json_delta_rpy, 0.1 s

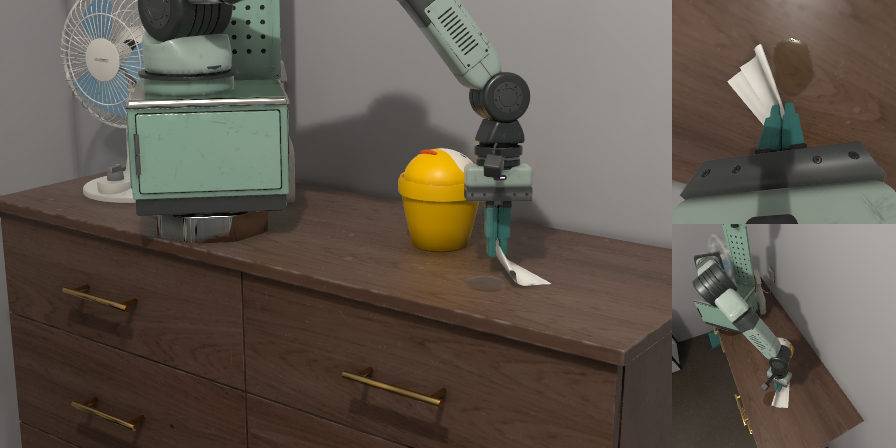R 315 417 39, 10 -1 -99, -14 -99 0, 6. Camera 1851 2 511, -96 11 -27, 12 99 -1

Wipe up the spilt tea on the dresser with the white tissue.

{"arm": {"position": {"x": 0.2, "y": 0.0, "z": -4.5}, "rotation": {"roll": 0.1, "pitch": 0.5, "yaw": -0.1}, "grip": 0.02}}
